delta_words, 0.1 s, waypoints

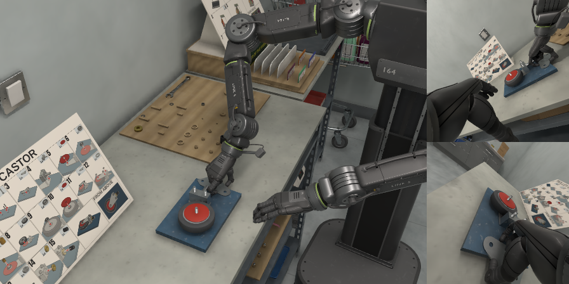R 23 925 971, 0 100 0, -73 0 -69, 22, tips 13 15 91, 14 63 91, 5 37 54, -8 34 49, -18 33 44. L 152 821 761, -29 96 3, 95 29 -11, 81, tips 13 10 103, 18 -89 104, 3 -90 105, -11 -90 102, -24 -88 86. Base. Camera 938, 0 61 79, 100 0 0

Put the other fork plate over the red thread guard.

R right 11 near 9 tipaway 0 close 16t500505499i500495500m500501499r499501499l500500500 L right 0 B500500500
